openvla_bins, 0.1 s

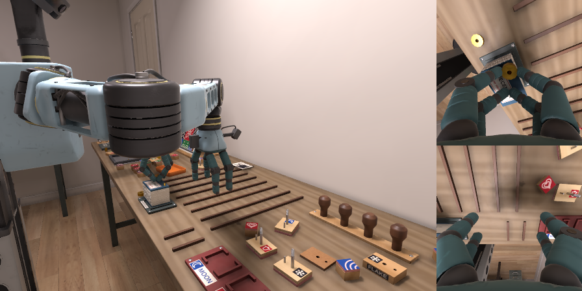R -18 89 662, 3 98 22, 52 17 -84, 94, tips 19 -55 131, 19 55 131, -19 55 131, -19 -55 131. L -197 100 832, 3 98 22, 99 -6 11, 18, tips 19 18 130, 19 -17 131, -19 -7 127, -19 7 127. Base. Camera 357, -4 -98 -22

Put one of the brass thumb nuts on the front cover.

128 128 128 128 128 128 216 128 128 128 128 128 128 128 128 128 128 128 128 125 128 130 129 173 138 9 128 128 128 128 128 128 128 128 128 128 128 128 128 128 128
